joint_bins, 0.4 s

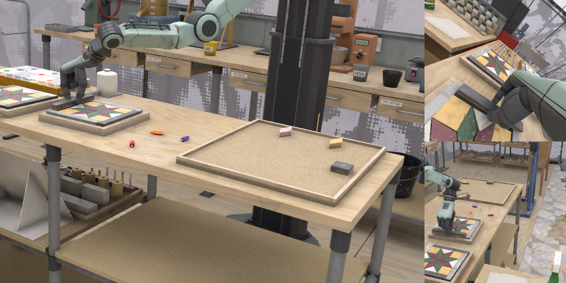R joints 15 46 46 -34 -72 64, 773 -292 56, 2 -2 -100, 27 -96 3, 7, tips 19 37 149, 21 73 150, 8 54 76, -13 52 67. Torso joints 714. Base. Camera 1836 1290 535, -71 -63 -31, -68 73 8

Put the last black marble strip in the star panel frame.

134 139 112 147 128 121 0 128 128 128 128 128 128 128 128 128 128 128 128 128 128 128 128
